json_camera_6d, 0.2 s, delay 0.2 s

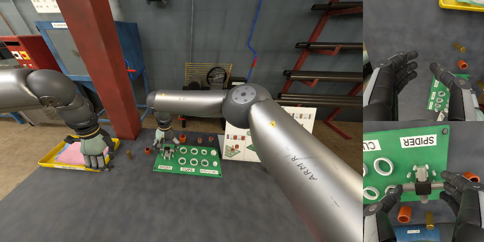R -78 146 644, -1 79 61, -99 -7 7, 74, tips 0 -47 145, 23 40 146, 0 45 147, -23 39 147. L -282 153 465, 0 79 61, 9 -61 79, 23, tips 0 21 145, 23 -19 146, 0 -19 146, -23 -19 146. Base. Head 6 37. Camera 560, 0 -79 -61
{"right": {"position": [-0.078, 0.146, 0.644], "rotation": [-0.101, 0.604, -0.791, -0.995, -0.069, 0.075], "gripper": 0.074, "thumb": [0.000, -0.047, 0.145], "index": [0.023, 0.040, 0.146], "middle": [0.000, 0.045, 0.147], "ring": [-0.023, 0.039, 0.147]}, "left": {"position": [-0.282, 0.153, 0.465], "rotation": [-0.996, -0.055, 0.071, 0.089, -0.608, 0.789], "gripper": 0.023, "thumb": [0.000, 0.021, 0.145], "index": [0.023, -0.019, 0.146], "middle": [0.000, -0.019, 0.146], "ring": [-0.023, -0.019, 0.146]}, "base": [0.000, 0.000, 0.000], "head": [0.098, 0.650]}

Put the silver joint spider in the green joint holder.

{"right": {"position": [-0.076, 0.156, 0.653], "rotation": [-0.101, 0.604, -0.791, -0.995, -0.069, 0.075], "gripper": 0.059, "thumb": [0.000, -0.044, 0.145], "index": [0.023, 0.039, 0.146], "middle": [0.000, 0.039, 0.147], "ring": [-0.023, 0.040, 0.147]}, "left": {"position": [-0.282, 0.153, 0.465], "rotation": [-0.996, -0.055, 0.071, 0.090, -0.608, 0.789], "gripper": 0.023, "thumb": [0.000, 0.021, 0.145], "index": [0.023, -0.018, 0.146], "middle": [0.000, -0.019, 0.146], "ring": [-0.023, -0.019, 0.146]}, "base": [0.000, 0.000, 0.000], "head": [0.098, 0.651]}
